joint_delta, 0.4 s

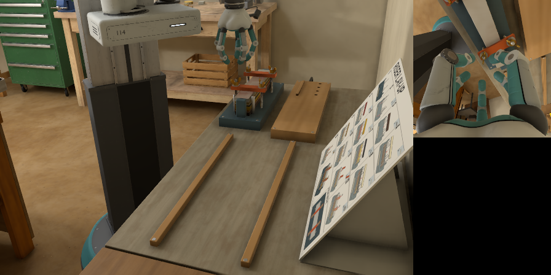R joints -49 12 137 0 31 89, 290 269 159, 0 0 -100, 78 -63 0, 52, tips 0 -35 147, 32 -10 146, 20 27 147, -20 28 147, -32 -11 147. Torso joints 815. Camera 1382 -328 491, -82 37 -44, 43 90 -5

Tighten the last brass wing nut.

R498427490500585501510t500495500i505498500m504505500r497505500l496499500
